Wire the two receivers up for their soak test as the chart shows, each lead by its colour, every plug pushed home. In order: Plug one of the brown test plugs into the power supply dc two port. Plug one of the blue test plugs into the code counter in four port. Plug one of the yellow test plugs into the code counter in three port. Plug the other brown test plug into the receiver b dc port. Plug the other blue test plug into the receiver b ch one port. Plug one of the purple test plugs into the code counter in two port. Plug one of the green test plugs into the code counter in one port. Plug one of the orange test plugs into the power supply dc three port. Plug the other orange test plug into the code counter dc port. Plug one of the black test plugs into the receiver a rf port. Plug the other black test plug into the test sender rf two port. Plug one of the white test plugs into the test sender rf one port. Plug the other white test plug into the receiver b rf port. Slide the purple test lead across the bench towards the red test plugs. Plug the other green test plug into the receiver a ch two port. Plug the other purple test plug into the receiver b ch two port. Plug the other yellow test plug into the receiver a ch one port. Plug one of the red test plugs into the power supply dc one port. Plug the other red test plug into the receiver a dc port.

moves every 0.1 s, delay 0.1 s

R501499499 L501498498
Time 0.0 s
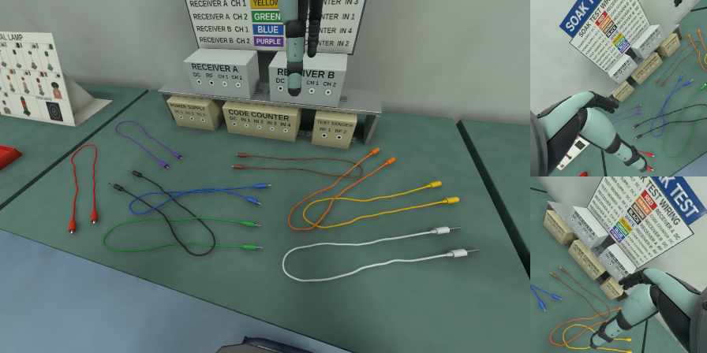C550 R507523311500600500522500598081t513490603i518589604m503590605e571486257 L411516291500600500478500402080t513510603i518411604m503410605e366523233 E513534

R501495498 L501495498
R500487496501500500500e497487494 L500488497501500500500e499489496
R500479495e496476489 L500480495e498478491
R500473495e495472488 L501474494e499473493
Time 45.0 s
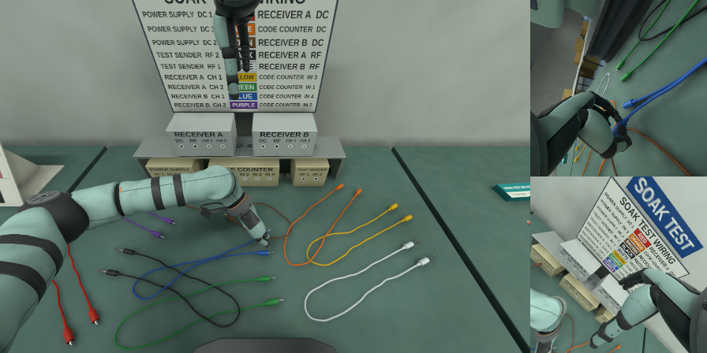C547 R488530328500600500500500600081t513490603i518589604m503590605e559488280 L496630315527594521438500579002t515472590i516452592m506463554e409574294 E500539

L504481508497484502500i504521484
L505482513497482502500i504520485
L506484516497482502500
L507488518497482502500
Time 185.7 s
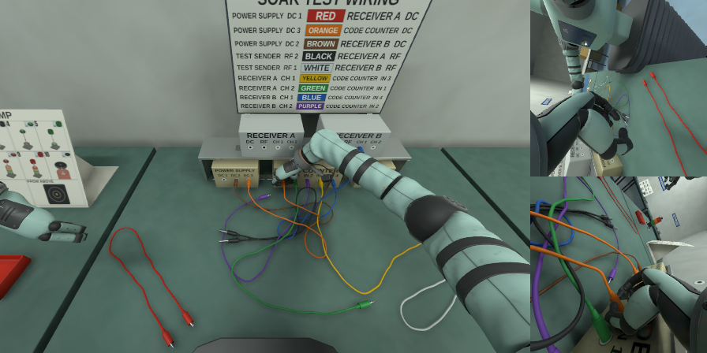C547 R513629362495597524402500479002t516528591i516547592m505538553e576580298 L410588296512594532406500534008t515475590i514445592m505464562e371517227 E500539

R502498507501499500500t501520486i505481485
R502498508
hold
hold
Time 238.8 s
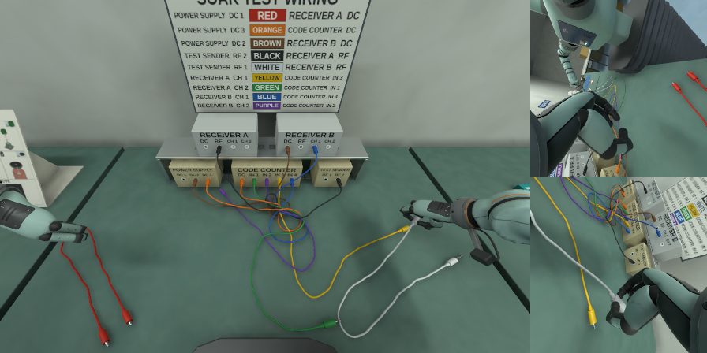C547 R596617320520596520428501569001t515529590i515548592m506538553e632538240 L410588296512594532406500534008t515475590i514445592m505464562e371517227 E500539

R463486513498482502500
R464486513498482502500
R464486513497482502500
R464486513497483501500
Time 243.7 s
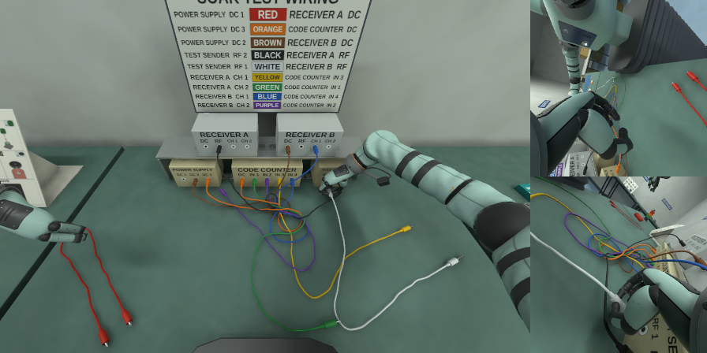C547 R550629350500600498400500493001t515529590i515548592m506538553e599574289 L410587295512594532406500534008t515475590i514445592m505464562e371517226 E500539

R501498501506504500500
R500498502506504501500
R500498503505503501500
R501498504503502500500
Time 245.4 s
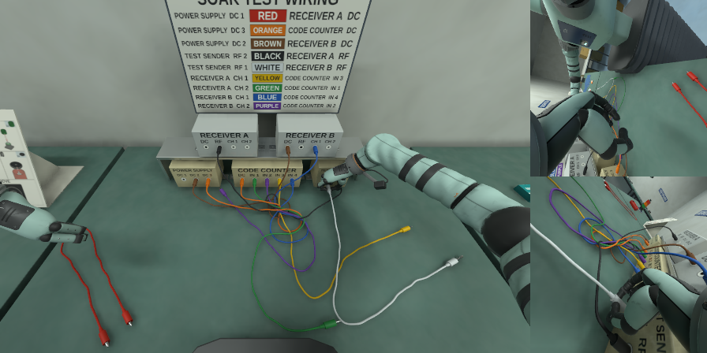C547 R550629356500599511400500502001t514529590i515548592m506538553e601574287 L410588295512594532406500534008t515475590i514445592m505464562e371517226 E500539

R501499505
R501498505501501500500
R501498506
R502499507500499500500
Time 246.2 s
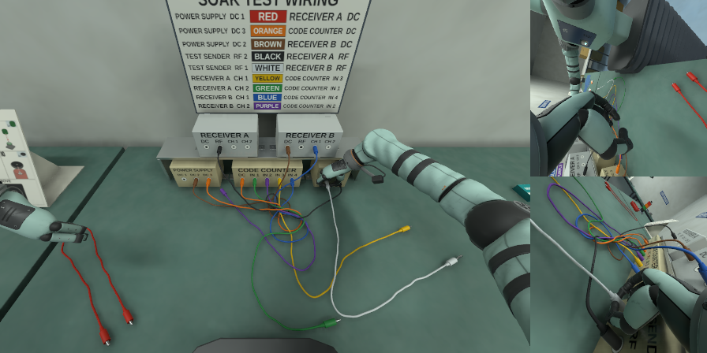C547 R550629360500599511400500499001t516529590i515548592m506538553e596574292 L410588296512594532406500534008t515475590i514445592m505464562e371518227 E500539

R503499510500496500500
R502499508
R502499507500499500500
hold
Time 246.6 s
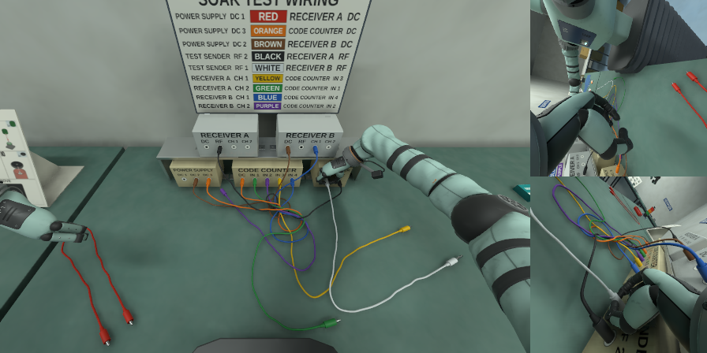C547 R550629363499599511400500493001t517529590i515548592m506538552e592574294 L410588296512594532406501534008t515475590i514445592m505464562e371518227 E500539

hold
hold
R503499503500500500500t500510495i502489494
R503498500t499500500i500499500
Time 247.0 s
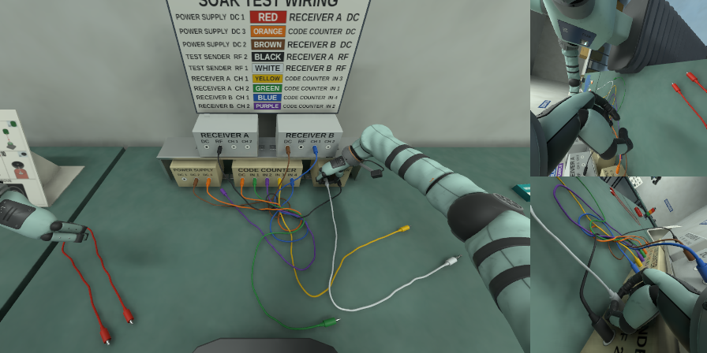C547 R550629364499599511400500492001t518530590i515548592m506538552e590574295 L410588296512594532406500534008t515475590i514445592m505464562e371518228 E500539

R503494492t500499500i500501500
R502487483t500498500i499501500
R502472479t500498500i499501499
R502458478t500496500i499505499m500499501
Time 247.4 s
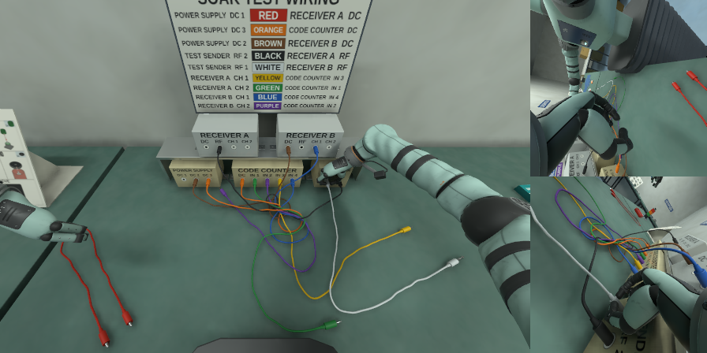C547 R550627359500599511400501492003t517528590i516550592m506538552e597573290 L410588295512594532406501534008t515475590i514445592m505464562e371517226 E500539

R502451481t498497500m500499505
R503451484499501501500m500498506
R507460484500504501500m499499507e520476489
R514471482501507500500t499499500
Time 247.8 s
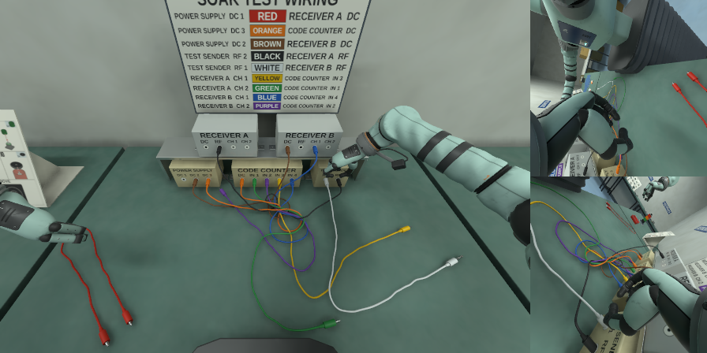C547 R551607352500599512400500493008t516525590i515554592m506537556e606564286 L410588295512594532406500534008t515475590i514445592m505464562e371517227 E500539

R523483478501511500500m500500504
R530493474502515501500m500500502
R534501473503516501500
R535507474503517500500
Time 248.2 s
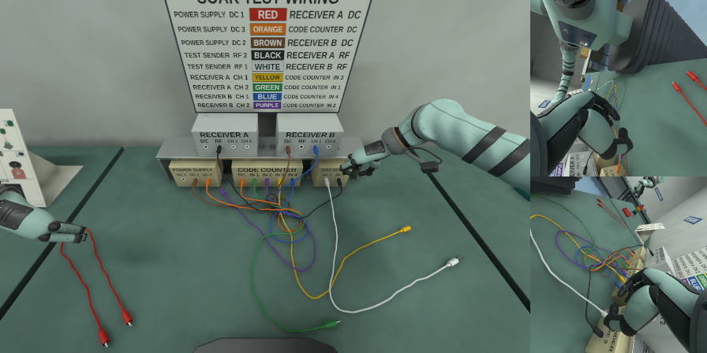C547 R558599344502599514400501507008t515525590i515555592m505536561e619556273 L410588295512594532406501534008t515475590i514445592m505464562e371517226 E500539

R535510475502517499500
R535510475502517499500
R534510475503517499500
R534510475503517499500
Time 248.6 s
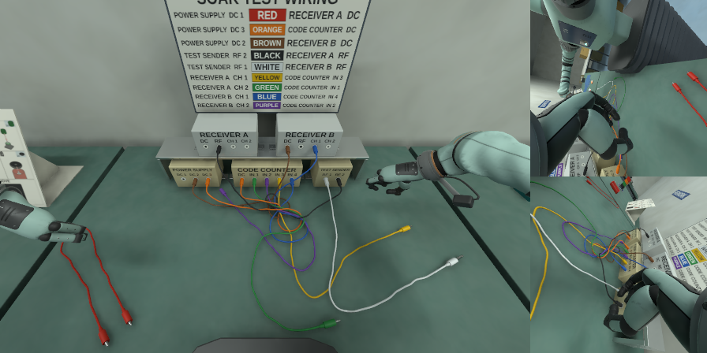C547 R574603333506598518406500533008t515524590i515555592m505536562e629549255 L410587295512594532406500534008t515475590i514445592m505464562e371517226 E500539

R535510475502517499500
R535510475502517498500
R535510476503517498500
R534510476502518498500
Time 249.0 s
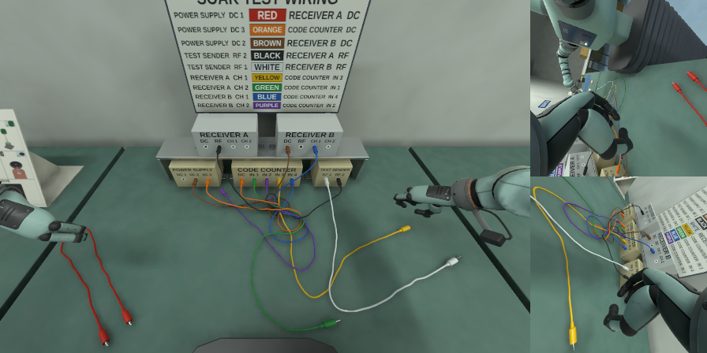C547 R590608323513597519418500557008t515524590i515555592m505536562e631535240 L410587295512594532406500534008t515475590i514445592m505464562e371517227 E500539

R533509477502517497500
R531508479502515497500
R529508480501514498500
R527509480501514498500
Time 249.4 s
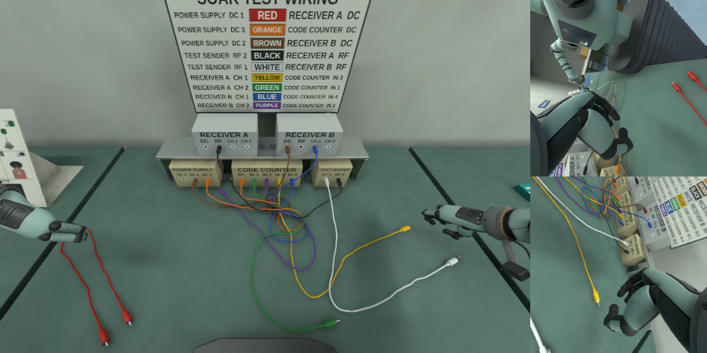C547 R605613313522596519436500577008t515524590i515555592m505536562e628523233 L410588295512594532406500534008t515475590i514445592m505464562e371517227 E500539

R526510481502514497500
R524512483502513497500
R520516485501512498500
R512518491500508498500
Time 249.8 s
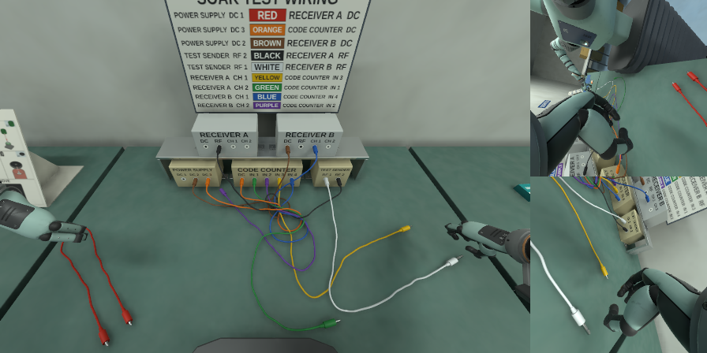C547 R619618303529595515455499590008t515524590i515555592m505536562e628523228 L410588296512594532406500534008t515475590i514445592m505464562e371517227 E500539

R505516496
R501510498500502499500
R500504498
R500501498500500500500
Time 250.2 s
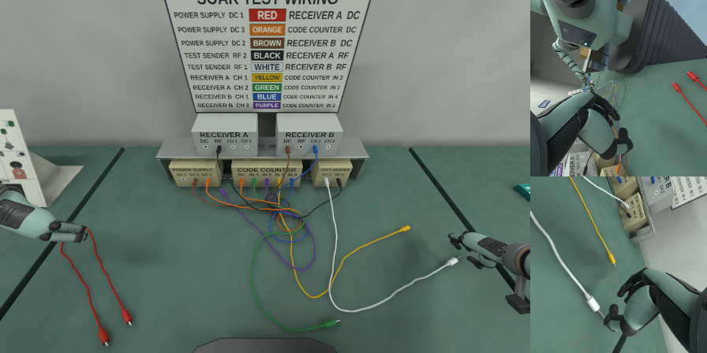C547 R622625301532594513463500593008t515524590i515555592m505536562e630527230 L410588296512594532406500534008t515475590i514445592m505464562e371517227 E500539

hold
hold
hold
R498508498t499496501i500504500
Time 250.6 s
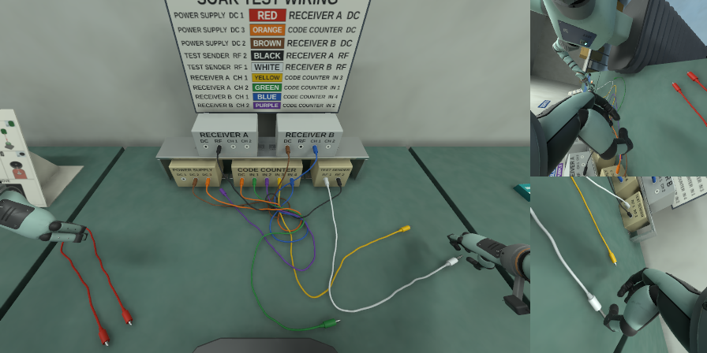C547 R622626301532594513463500593008t515524590i515555592m505536562e630527230 L410588296512594532406500534008t515475590i514445592m505464562e371517227 E500539

R497518498500499500500
R499519498m500500501
R500516498500499500500
R499513498
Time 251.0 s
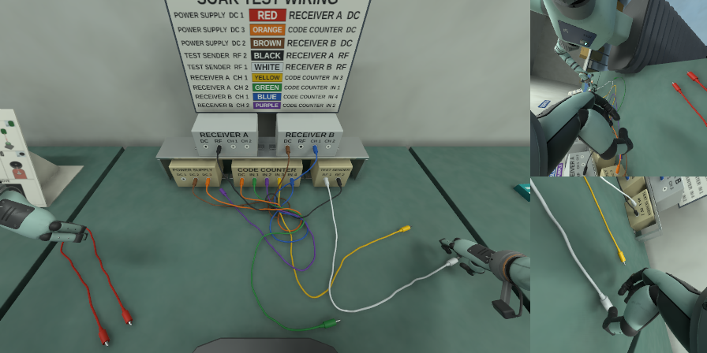C547 R621632301531594513462500592014t514521591i515558592m505536562e631531234 L410588296512594532406500534008t515475590i514445592m505464562e371517227 E500539

R499510499
R500507499
R500504499
R500502499
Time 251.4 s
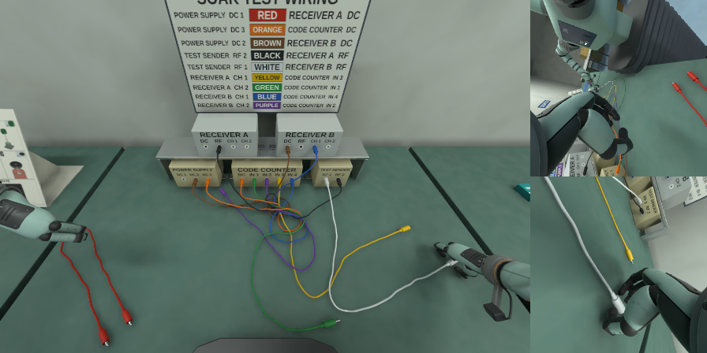C547 R621638300531594513461500592014t514521591i515558591m505536562e631534237 L410588295512594532406500534008t515475590i514445592m505464562e371517227 E500539

hold
Ri499500501
hold
Rt501500500
hold
R501501499t501503500i500498501
R502499499t501505500i500496501
R502497500
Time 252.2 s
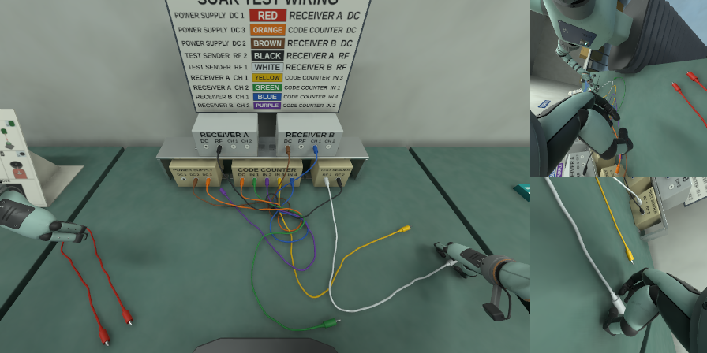C547 R621638301531594513461500592013t514522590i514558591m505536562e632534237 L410588296512594532406500534008t515475590i514445592m505464562e371518227 E500539

R502497500i500495500
Rt500502500i501495500
Ri501495500
Rt500502500i501495500
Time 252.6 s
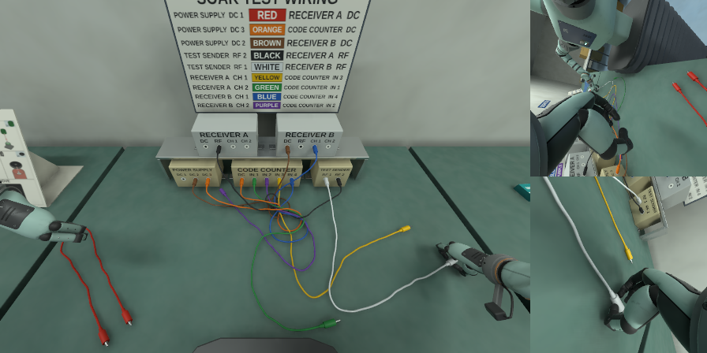C547 R622637301531594513461500592006t515526590i515552592m505536562e631534237 L410587295512594532406500534008t515475590i514445592m505464562e371517227 E500539

Rt500502500i500495500
R500498499t500503500
R500496499t500500499i500498498
R500494499t500503498i501496497m500500498
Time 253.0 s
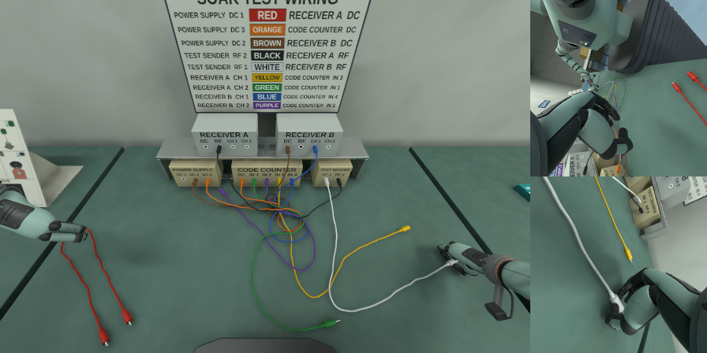C547 R622637301531594513461500592003t515527591i515549593m505536562e631534237 L410588295512594532406500534008t515475590i514445592m505464562e371517227 E500539

R499491499t501505496i502494495m500500497
R499489499i501495497
R500492499t501507497i501493497m500500497
Rm500500497
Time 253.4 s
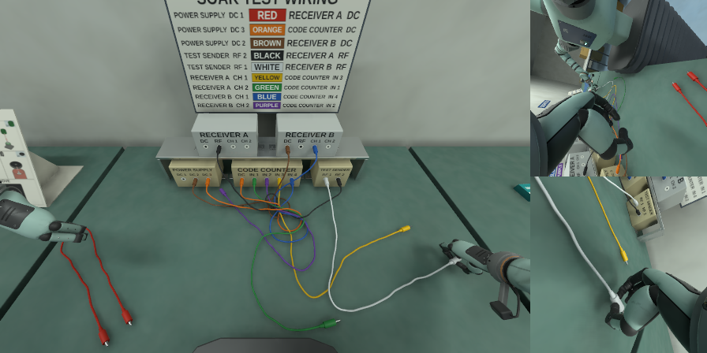C547 R622634301531594513461500592002t515527589i516548591m505536560e631532235 L410588295512594532406500534008t515475590i514445592m505464562e371517227 E500539

hold
Rm500500497
R500497499t501509497i502492496
R498487499500498500500t501515492i503486491m500500498
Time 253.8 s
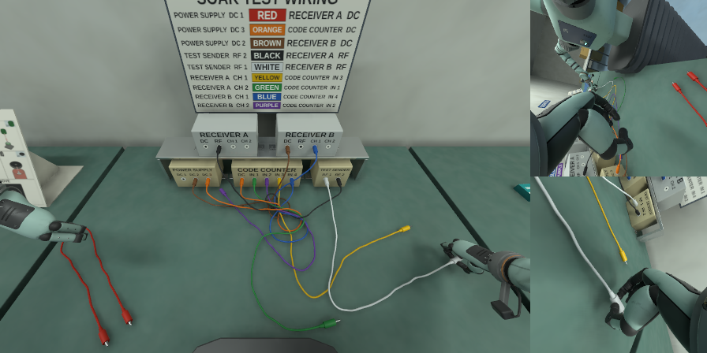C547 R622634301531594513461500592002t515527590i515548592m505536557e631531234 L410588295512594532406500534008t515475590i514445592m505464562e371517227 E500539

R495477501500496500500t502520489i504482487m500501498
R483473507500492501500t502520488i503481486
R470474513499488502500t503521488i504480486m500501498
R462477517499486502500t503520488
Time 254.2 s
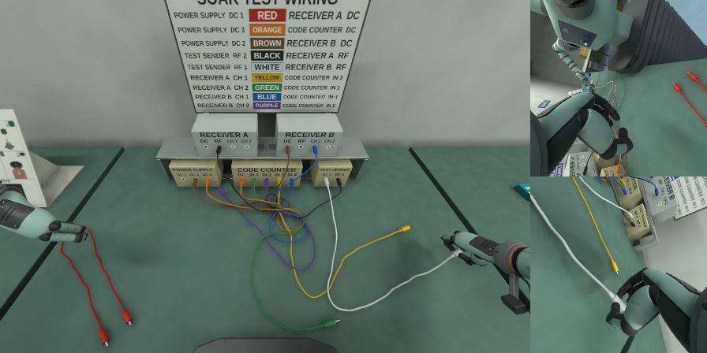C547 R616624303529594516453500588001t514528590i516547592m505537554e630527231 L410587296512594532406500534008t515475590i514445592m505464562e371517227 E500539

R458481519499485502500
R456483520499485502500
R456484519499485502500
R456484519498485502500
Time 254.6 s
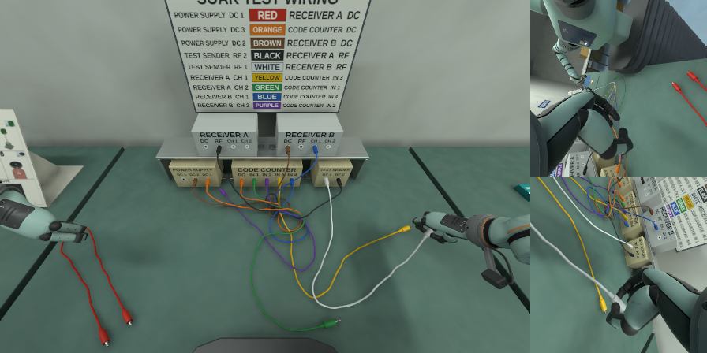C547 R597616312523595520434500575001t514528590i516547592m505537553e630528235 L410588295512594532406500534008t515475590i514445592m505464562e371517227 E500539

R456484519498485502500
R456485519499485502500e498513529
R456484519499485502500
R456484520498485502500
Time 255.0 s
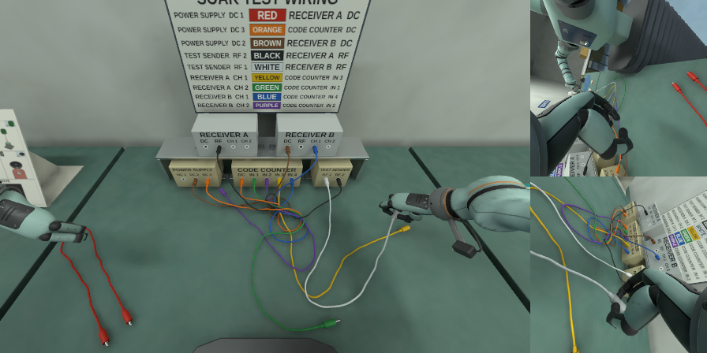C547 R577610321516596522419500558001t514529590i516547592m505537553e630534245 L410588295512594532406500534008t515475590i514445592m505464562e371517227 E500539

R456484520498485502500
R456484519498485501500
R456484519498485501500
R456484519499486501500
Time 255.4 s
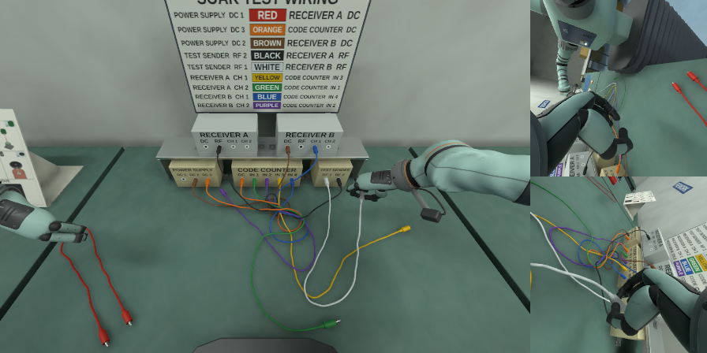C547 R557603330509597521407501537001t514529590i516547592m505537553e626540262 L410588295512594532406500534008t515475590i514445592m505464562e371517226 E500539

R456484520499486501500
R457485520498485501500e470504540
R458486521498486501500e467504538
R461490523499487501500
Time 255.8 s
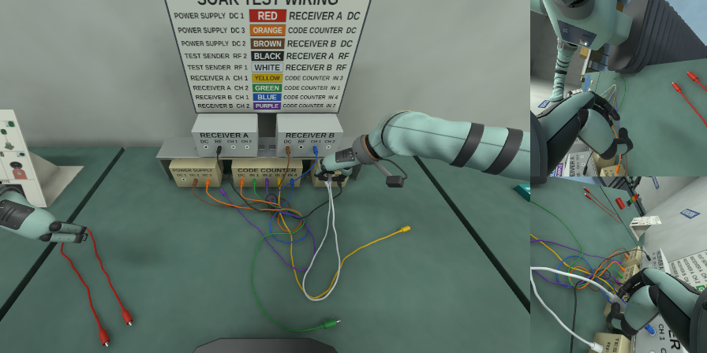C547 R537597340504598519401501515001t514529590i516547592m505537553e615544280 L410588295512594532406500534008t515475590i514445592m505464562e371518226 E500539

R468496524499488501500
R482505524500492500500
R494512523500497500500
R500510518
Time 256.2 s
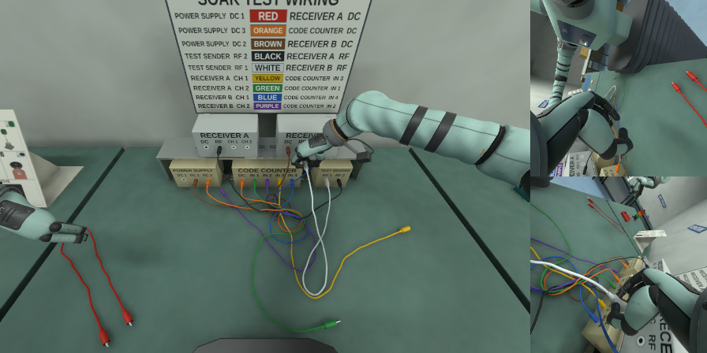C547 R526597349500599517400500500001t514529590i516547592m505537553e600548293 L410588295512594532406500534008t515475590i514445592m505464562e372517226 E500539

R502505513501500500500
R503502507
R502500503
hold
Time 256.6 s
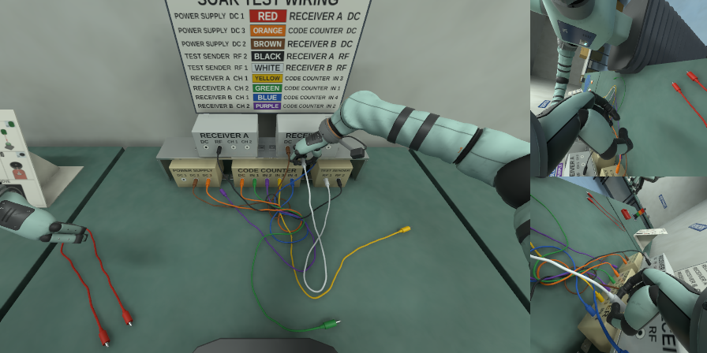C547 R525601356500599517400500499001t514529590i516547592m505537553e595552296 L410588295512594532406500534008t515475590i514445592m505464562e371517226 E500539

hold
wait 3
R502499499
hold
hold
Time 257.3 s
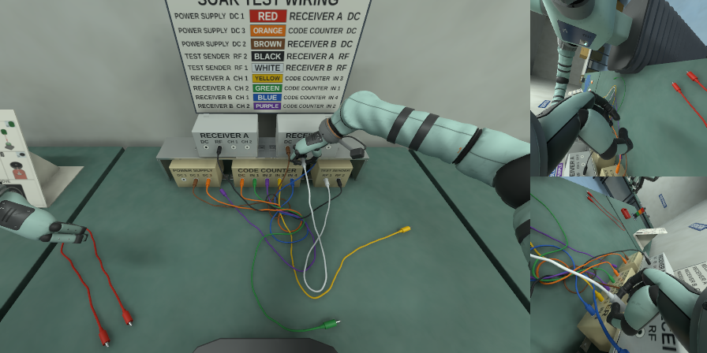C547 R525601356500598517400500499001t514529590i515547592m505537553e595552296 L410588295512594532406500534008t515475590i514445592m505464562e371517226 E500539

hold
R501497501498502500500
R501497504496504501500
R501498505495504501500t505520488i505481484
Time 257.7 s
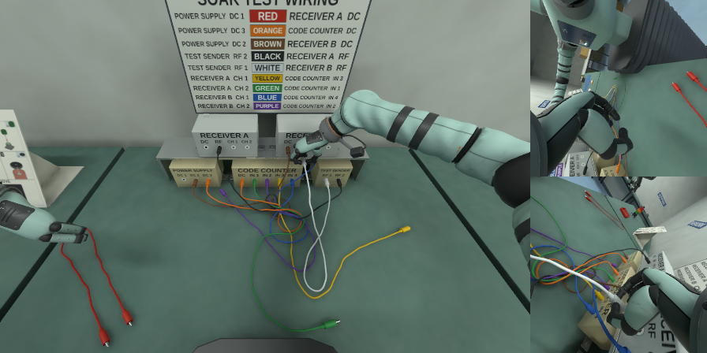C547 R526600357500599515400500502001t514529590i516547592m505537553e595552296 L410588295512594532406500534008t515475590i514445592m505464562e371517226 E500539

R501498506495504500500
R501498506496503500500
R501498506
R501498505500501500500
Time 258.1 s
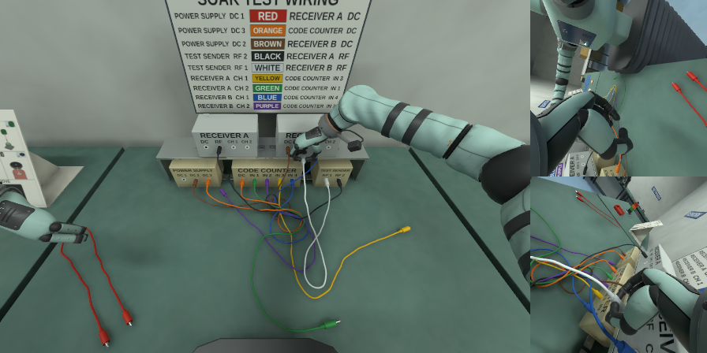C547 R526600360500600508400500506001t516528590i515547592m505537553e591552298 L410588295512594532406500534008t515475590i514445592m505464562e371517226 E500539

R501498504
R501498503501501500500
R501498502
R501499501502501500500
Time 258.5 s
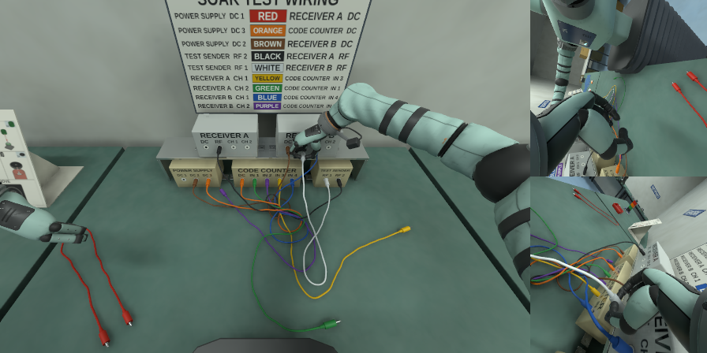C547 R526600362501600509400500508001t517528590i515547592m505537553e590552299 L410588295512594532406500534008t515475590i514445592m505464562e371517226 E500539

R501499501
hold
Rt500520488
hold
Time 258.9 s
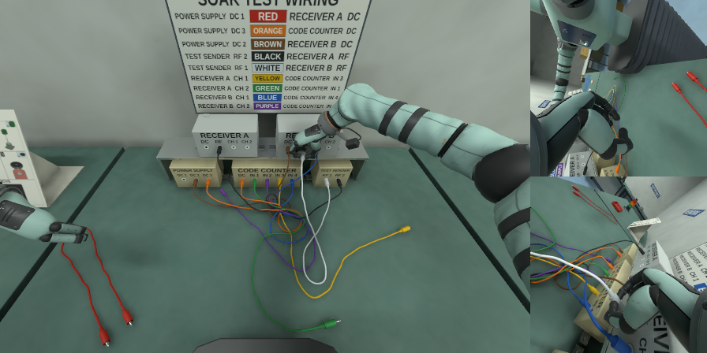C547 R526600363501599510400500508001t517528590i516547591m505537553e590552299 L410588295512594532406500534008t515475590i514445592m505464562e371517226 E500539

hold
R501498496
R501498491
R501499488
R501499488
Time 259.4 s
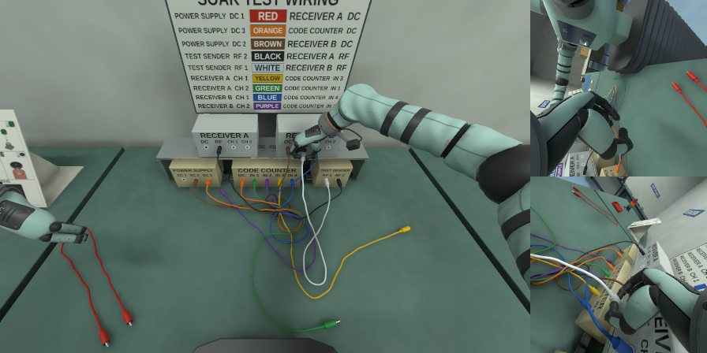C547 R526600361501599510400500509001t517528590i515547592m505537553e591552298 L410588295512594532406501534008t515475590i514445592m505464562e371517226 E500539

R501498491
hold
hold
hold
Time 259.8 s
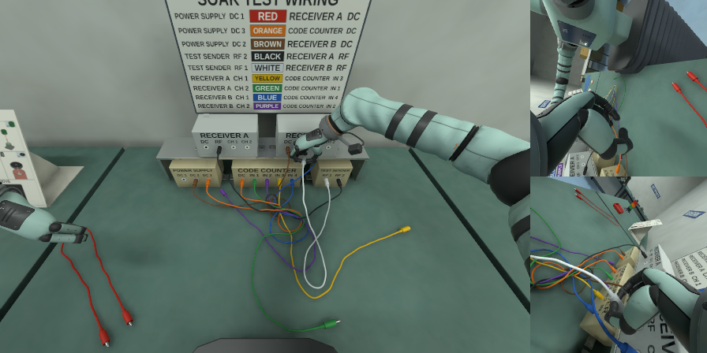C547 R526600358501599510400500508001t517528590i515547592m505537553e594551297 L410588295512594532406500534008t515475590i514445592m505464562e371517226 E500539

R500499499500497500500
R500499500500494500500
R500499501501493500500
R500499502501492500500e492501504
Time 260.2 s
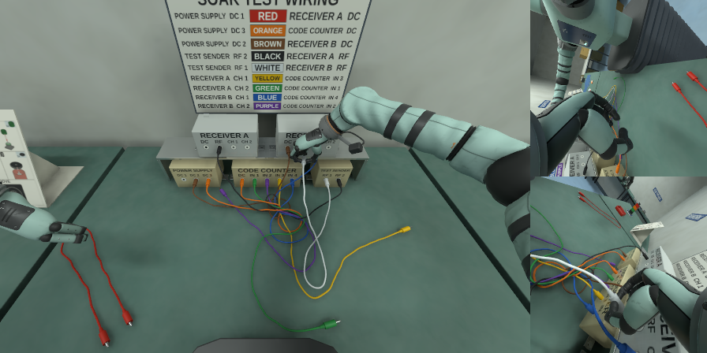C547 R526600358500599510400500504001t517528590i515547592m505537553e592552298 L410588295512594532406500534008t515475590i514445592m505464562e371517226 E500539

R500498502501492500500
R500498502501493500500
R501498502500495500500
R501499504
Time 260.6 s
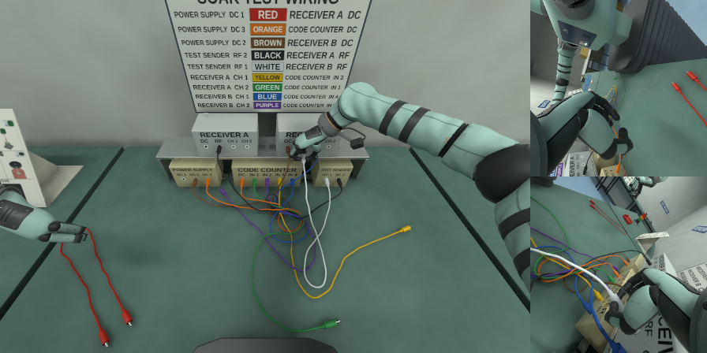C547 R525600359499599511400500492001t517528590i515547592m505537553e589552299 L410588295512594532406500534008t515475590i514445592m505464562e372517226 E500539

R500499505500499500500
R501499504
R501498503502501500500
R501498502
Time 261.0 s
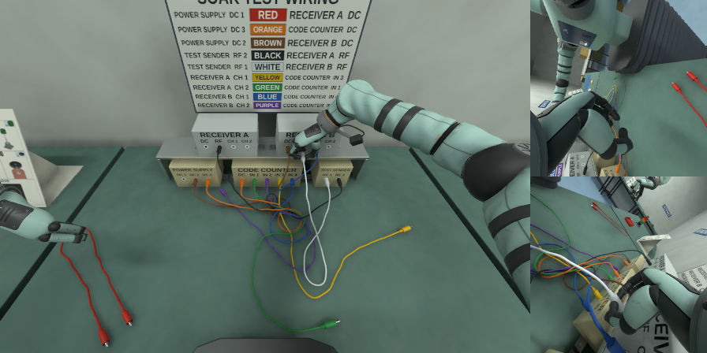C547 R525600362499599511401500489001t517528590i515547592m505537553e586553300 L410588295512594532406500534008t515475590i514445592m505464562e372517226 E500539

R501499501501501500500t499520488
R501499500501501500500
R501499500501501500500
R501498499
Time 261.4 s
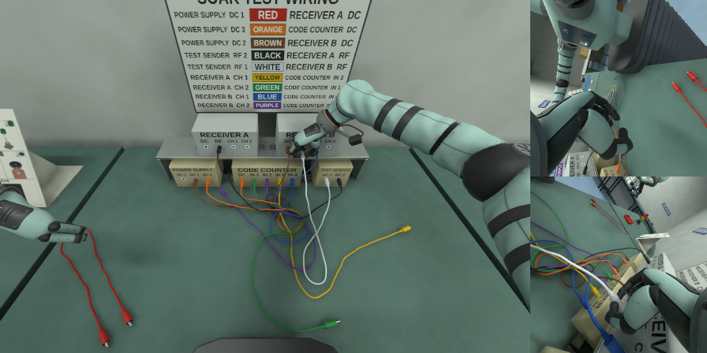C547 R525600363499599513400500491001t516528590i515547592m505537553e586553300 L410588295512594532406500534008t515475590i514445592m505464562e371517226 E500539

hold
hold
hold
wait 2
R500498498
